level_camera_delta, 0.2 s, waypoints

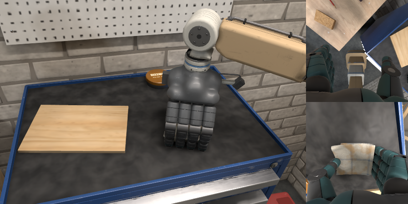R 112 470 523, 0 100 1, -15 1 -99, 106, tips 0 -68 180, 43 64 184, 14 64 184, -14 64 184, -43 64 184. L -353 323 236, 0 100 0, 50 0 87, 156, tips 0 97 180, 43 -93 183, 14 -93 183, -14 -93 183, -43 -93 183. Camera 1456, 2 61 79, 100 -4 0

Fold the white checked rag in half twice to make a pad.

R500502500500500500499t500501500i500499500m500499500r500499500l500499500 L500500500
